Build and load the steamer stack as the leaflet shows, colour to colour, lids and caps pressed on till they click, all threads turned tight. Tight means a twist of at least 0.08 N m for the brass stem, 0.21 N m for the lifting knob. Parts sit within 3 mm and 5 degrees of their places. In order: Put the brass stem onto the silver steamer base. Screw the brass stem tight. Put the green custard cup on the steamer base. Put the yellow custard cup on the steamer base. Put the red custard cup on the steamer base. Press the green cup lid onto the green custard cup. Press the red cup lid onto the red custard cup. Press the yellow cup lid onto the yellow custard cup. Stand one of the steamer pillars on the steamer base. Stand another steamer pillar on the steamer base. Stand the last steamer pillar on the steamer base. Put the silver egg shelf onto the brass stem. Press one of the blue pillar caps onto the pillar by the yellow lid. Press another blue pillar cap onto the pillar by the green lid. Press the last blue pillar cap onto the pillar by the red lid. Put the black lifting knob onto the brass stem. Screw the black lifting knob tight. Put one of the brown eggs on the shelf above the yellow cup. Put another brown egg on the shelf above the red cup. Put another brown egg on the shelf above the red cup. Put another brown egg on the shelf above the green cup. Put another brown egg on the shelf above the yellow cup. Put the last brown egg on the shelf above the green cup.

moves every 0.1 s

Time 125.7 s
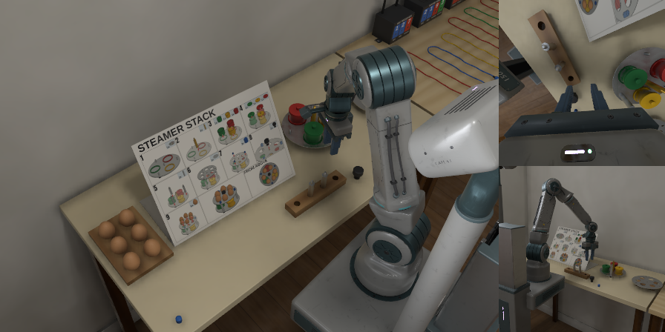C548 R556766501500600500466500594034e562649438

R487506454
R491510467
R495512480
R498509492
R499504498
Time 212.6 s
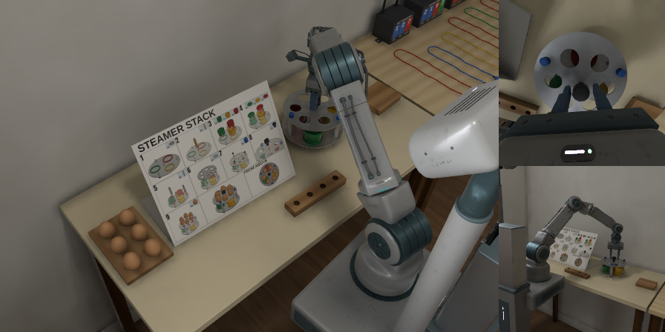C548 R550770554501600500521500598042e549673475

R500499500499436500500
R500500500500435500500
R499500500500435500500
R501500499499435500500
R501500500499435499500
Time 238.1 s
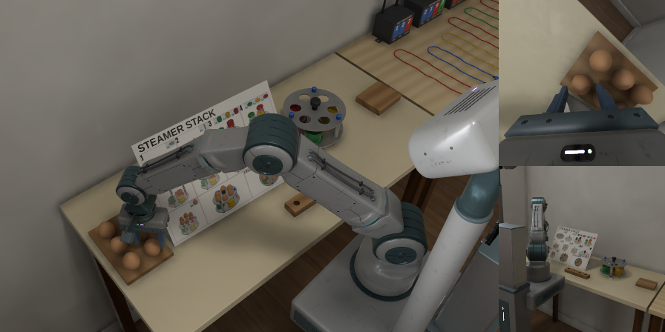C548 R439784434500600500401500512054e511677422

R501520500
R501515500
R500507500
hold
R500500500
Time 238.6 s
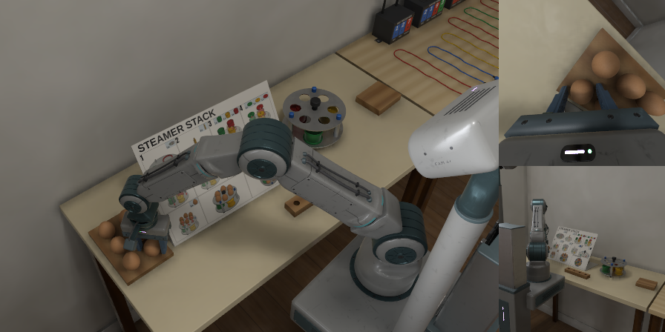C548 R439790434500600500401500511054e509680422

R500500500500500500497
hold
R500500500500500500497
hold
R500500500500500500497
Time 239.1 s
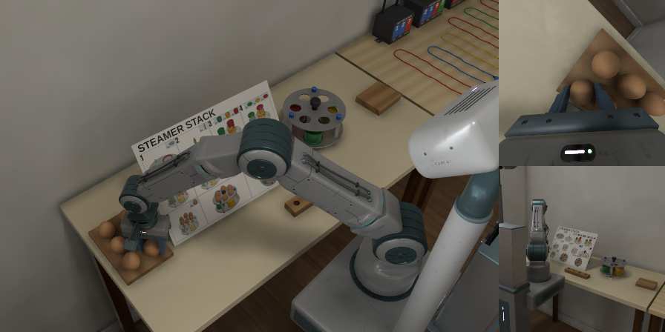C548 R439790434500600500401500511045e509680422

hold
R500499500500500500497
hold
R500500501500500500497
hold
R500500501500500500497
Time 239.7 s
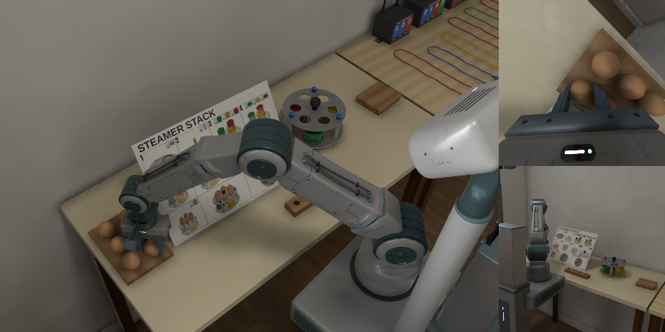C548 R439790434500600500401500511041e509680422

hold
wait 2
R500494500
R500487500
R501475500
R503466502
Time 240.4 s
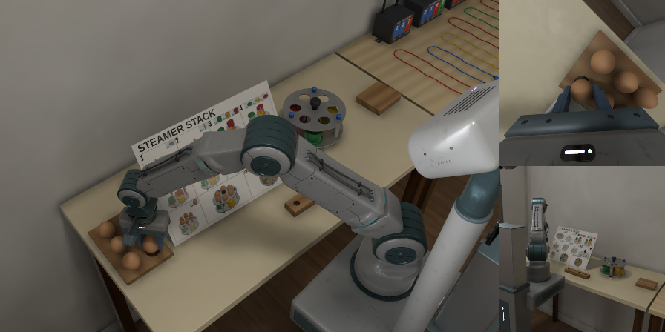C548 R439783434500600500401500511041e511678422

R507455505
R512450510
R519449516
R526454522500501500500
R533462528
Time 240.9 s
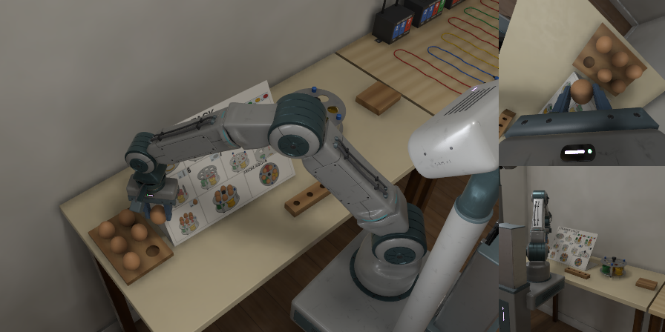C548 R448760441500600500401500512041e524665423

R538470532
R542479536
R544486537
R545491537
R545494537
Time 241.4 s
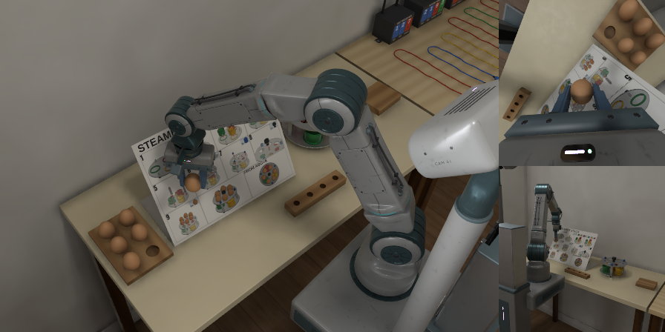C548 R469752459500600500401500512041e540655428

R545495538
R545496538
R545496538
R545496538
R545495537
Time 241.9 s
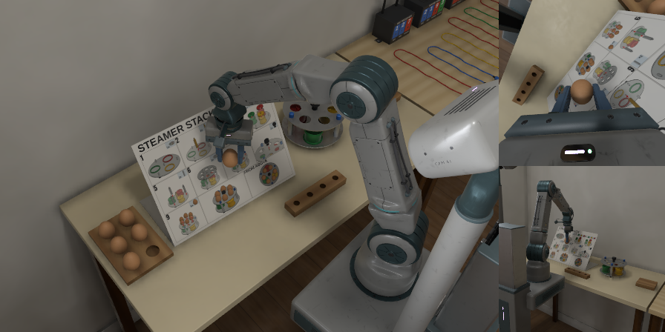C548 R491750478500600500401499512041e552650431

R545495538
R545496537
R545496538
R545496537
R545495538500500499500
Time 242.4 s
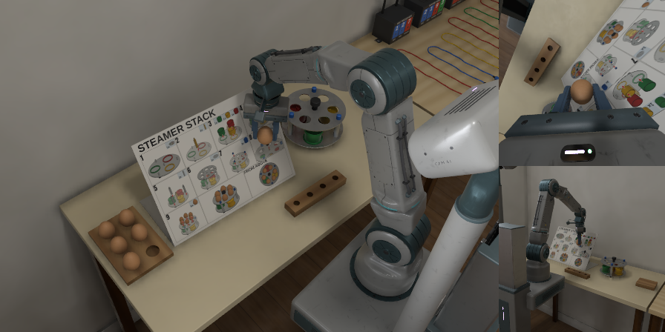C548 R513748497499600500401499512041e560649435

R545495538
R545495538
R545496537
R545496538
R543496540
